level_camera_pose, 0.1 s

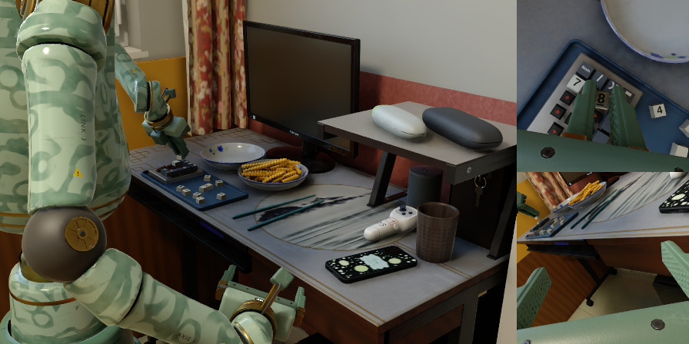R 9 531 889, 13 10 99, 95 27 -16, 110. L -209 506 1533, 29 82 49, 85 1 -52, 15. Base. Camera 579, 0 35 94, 100 1 0
R502633472513510599595527484110 L448626633529582549585501448015 B500500500

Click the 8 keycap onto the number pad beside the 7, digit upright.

L447627635537582543575501434000
